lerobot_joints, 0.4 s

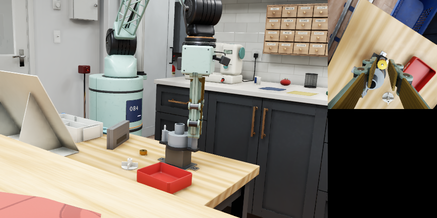R joints 32 51 80 0 49 125, 803 -493 948, 0 0 -100, 39 -92 0, 32. Torso joints 153. Camera 1314 -1351 1196, -58 79 -19, 80 60 4
{"j1.pos": 32.4, "j2.pos": 50.6, "j3.pos": 80.1, "j4.pos": -0.3, "j5.pos": 49.3, "j6.pos": 124.9, "grip.pos": 18, "t1.pos": 153.4}

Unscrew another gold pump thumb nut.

{"j1.pos": 32.4, "j2.pos": 50.5, "j3.pos": 80.6, "j4.pos": -0.3, "j5.pos": 48.5, "j6.pos": 125.0, "grip.pos": 0, "t1.pos": 153.4}
